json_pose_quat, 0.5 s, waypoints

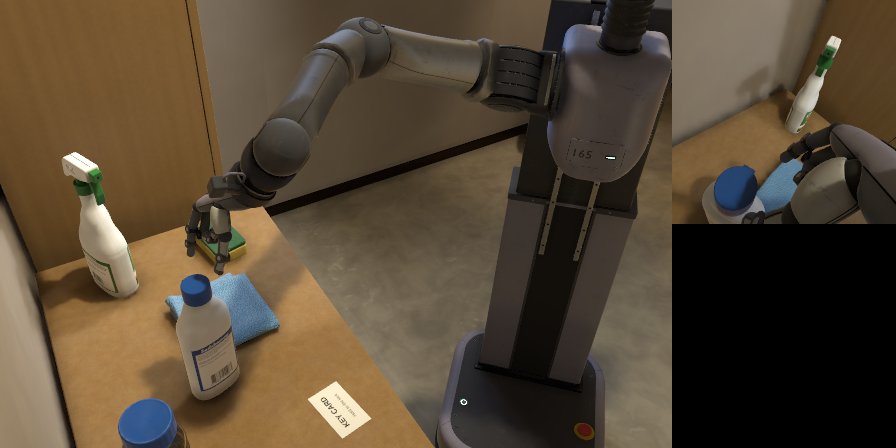R 557 -504 235, 49 -9 -87, -46 -87 -17, 37, tips 13 5 105, 13 74 106, 5 36 62, -9 34 55. Camera 1136 -120 839, -73 -25 -63, -30 95 -2
{"arm": {"position": [0.557, -0.504, 0.235], "rotation": [0.024, -0.932, 0.256, -0.254], "gripper": 0.037, "thumb": [0.013, 0.005, 0.105], "index": [0.013, 0.074, 0.106], "middle": [0.005, 0.036, 0.062], "ring": [-0.009, 0.034, 0.055]}}

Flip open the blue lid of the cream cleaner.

{"arm": {"position": [0.585, -0.507, 0.210], "rotation": [0.025, -0.933, 0.252, -0.255], "gripper": 0.040, "thumb": [0.013, 0.003, 0.105], "index": [0.013, 0.076, 0.106], "middle": [0.005, 0.036, 0.063], "ring": [-0.009, 0.034, 0.056]}}
